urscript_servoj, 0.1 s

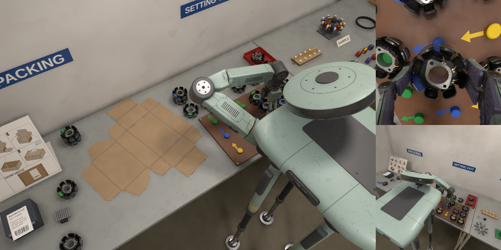R joints -32 108 72 139 65 87 -4, 442 -198 78, 0 1 -100, -97 26 0, 81. Torso joints 565. Base. Camera -113 639 1225, 48 -32 -82, -55 -83 0
servoj([-0.5583, 1.8936, 1.2630, 2.4281, 1.1326, 1.5270, -0.0750])
rq_move(83)
set_torso([0.565])
set_base([0.000, 0.000, 0.0000])

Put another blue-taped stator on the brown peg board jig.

servoj([-0.4617, 1.8813, 1.2829, 2.3995, 1.1585, 1.5280, 0.0396])
rq_move(102)
set_base([0.000, 0.000, 0.0001])
